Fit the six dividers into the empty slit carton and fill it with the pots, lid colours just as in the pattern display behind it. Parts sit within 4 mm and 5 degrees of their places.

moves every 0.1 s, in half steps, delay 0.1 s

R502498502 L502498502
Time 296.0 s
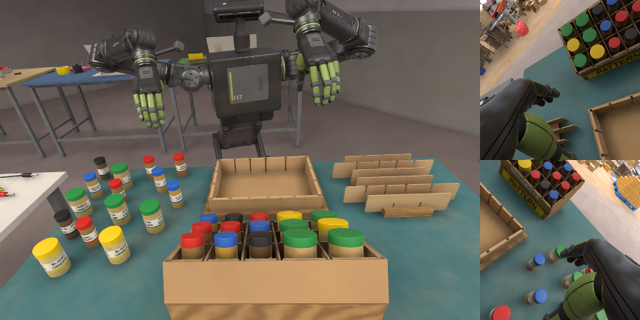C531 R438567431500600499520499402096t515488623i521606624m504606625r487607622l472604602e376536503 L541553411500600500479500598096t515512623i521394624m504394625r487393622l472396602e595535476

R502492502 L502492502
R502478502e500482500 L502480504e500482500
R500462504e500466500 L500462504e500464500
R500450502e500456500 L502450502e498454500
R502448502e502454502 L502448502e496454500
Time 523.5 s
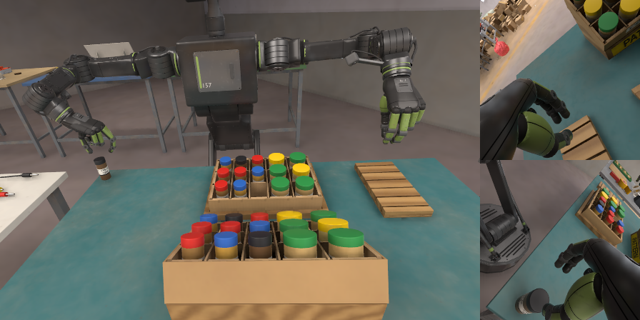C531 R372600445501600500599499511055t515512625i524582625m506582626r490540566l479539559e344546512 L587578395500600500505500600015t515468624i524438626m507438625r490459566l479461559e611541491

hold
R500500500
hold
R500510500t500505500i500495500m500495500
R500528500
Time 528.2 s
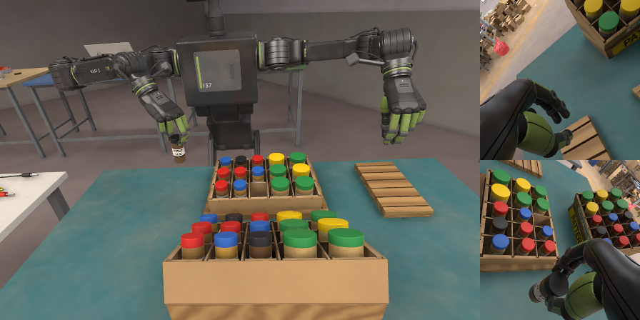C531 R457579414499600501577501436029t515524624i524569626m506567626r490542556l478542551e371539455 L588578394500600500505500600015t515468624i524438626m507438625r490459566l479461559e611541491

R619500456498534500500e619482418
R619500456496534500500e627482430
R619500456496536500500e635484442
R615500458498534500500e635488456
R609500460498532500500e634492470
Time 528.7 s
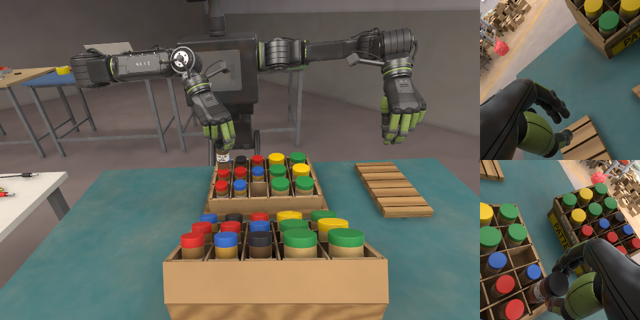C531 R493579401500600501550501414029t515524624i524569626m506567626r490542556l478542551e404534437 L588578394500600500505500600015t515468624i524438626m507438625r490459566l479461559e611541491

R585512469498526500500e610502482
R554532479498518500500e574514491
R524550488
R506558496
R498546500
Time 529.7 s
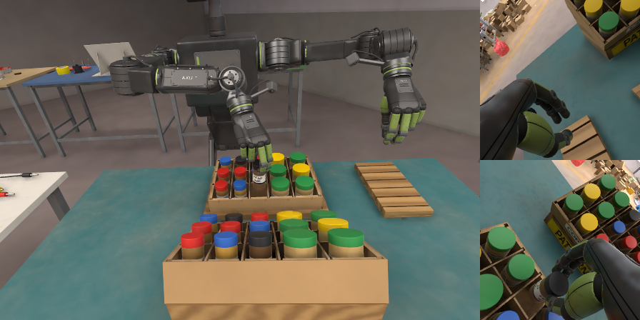C531 R507592395500600500538500408029t516524624i524569626m506567626r490542556l478542551e421540434 L588578394500600500505500600015t515468624i524438626m507438625r490459566l479461559e611541491

R488534504496500494500
R488552506496500494500
R494558506498500496500e498534500
R498552504e504524500
R500540502
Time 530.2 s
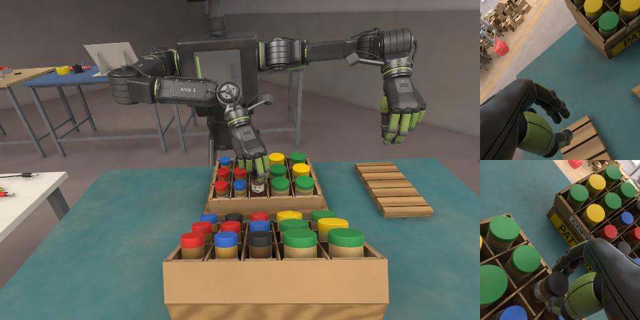C531 R506604396503600498538497407029t516524624i524569626m506567626r490542556l478542551e419548434 L588578394500600500505500600015t515468624i524438626m507438625r490459566l479461559e611542491

R500524502
R498508502
hold
hold
R498498502
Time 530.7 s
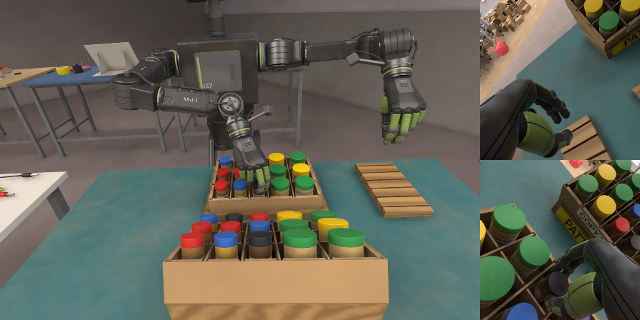C531 R506609396504600498538497407029t515524624i524569626m506567626r490542556l478542551e419550434 L588578394500600500505500600015t515468624i524438626m507438625r490459566l479461559e611542491

hold
hold
R496498504
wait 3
Rt500506499i500497499m500497499
Rt500499500i500499500m500499500
Rt500498500i500502500m500502500
Rt500497500i500504500m500504500
hold
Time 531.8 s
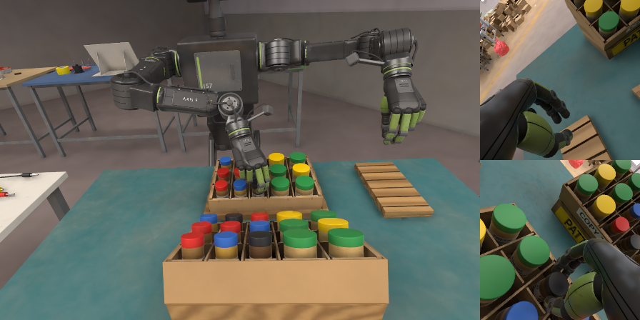C531 R506609396504600498538497407035t515521624i524571626m506570626r490542556l478542551e419550434 L588578394500600500505500600015t515468624i524438626m507438625r490459566l479461559e611542491

Rt500498500
Rt500500499m500502500r500500503l500498504
Rt500501500r500499504l500499503
R498480502t500501500r500500505l501498506
R498450500r500500504l501499503
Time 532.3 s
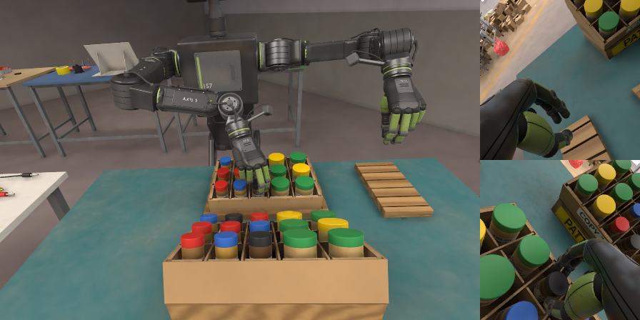C531 R506606396504600498537497407037t515521624i524573625m506573626r490542561l478540556e419549434 L588578394500600500505500600015t515468624i524438626m507438625r490459566l479461559e611542491

R494418502r500500504l500500503
R490392508500498500500r500500502l500500502e490442502
R474384518500496500500r500500502e476432506
R451392531500492502500l500500502e450438513
R425420545502490502500r500499501e426456519
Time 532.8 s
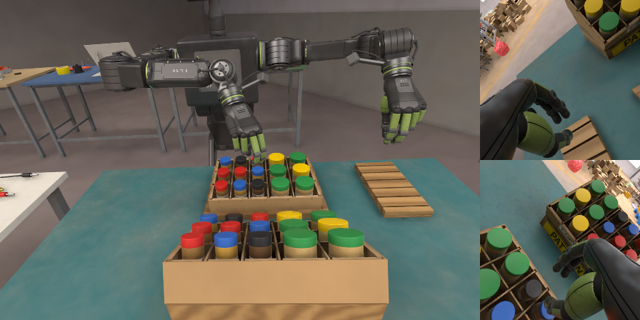C531 R498579401503600498541497409037t515521624i524573625m506573626r490542564l478540559e411534436 L588578394500600500505500600015t515468624i524438626m507438625r490459566l479461559e611541491

R407450558502488502500r500499501l501500501
R397476564502486504500
R397492566504486504500r500499501
R411500559504488504500
R431504545502490502500
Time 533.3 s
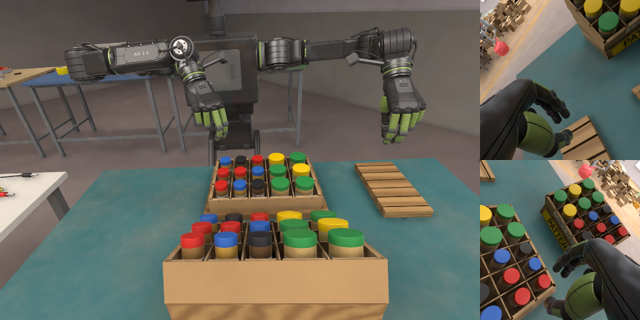C531 R475575415501600499551499414037t515521624i524573625m506573626r490540566l479540559e385532445 L588578394500600500505500600015t515468624i524438626m507438625r490459566l479461559e611541491

R456506529502494502500
R480504514
hold
hold
hold
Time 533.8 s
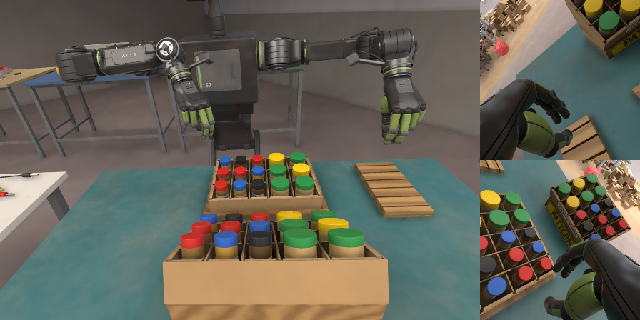C531 R470576419500600500553500415037t515521624i524573625m506573626r490540566l479540559e379533448 L588578394500600500505500600015t515468624i524438626m507438625r490459566l479461559e611541491

hold
hold
hold
hold
hold
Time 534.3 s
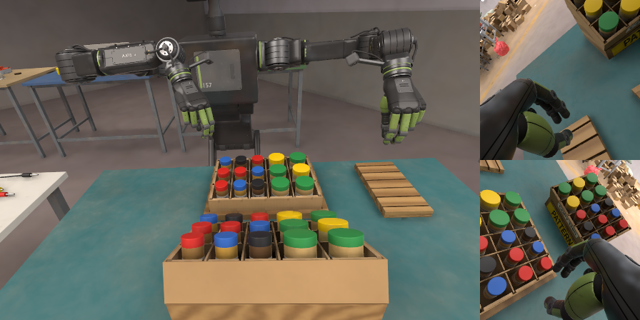C531 R469576419500600500553500415037t515521624i524573625m506573626r490540566l479540559e379533449 L588578394500600500505500600015t515468624i524438626m507438625r490459566l479461559e611541491

hold
hold
hold
hold
hold
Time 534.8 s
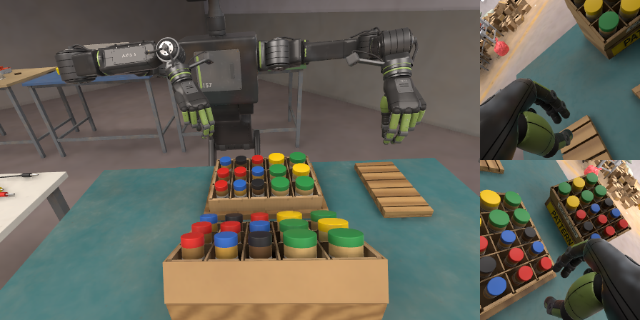C531 R469576419500600500553500415037t515521624i524573625m506573626r490540566l479540559e379533448 L588578394500600500505500600015t515468624i524438626m507438625r490459566l479461559e611541491

done
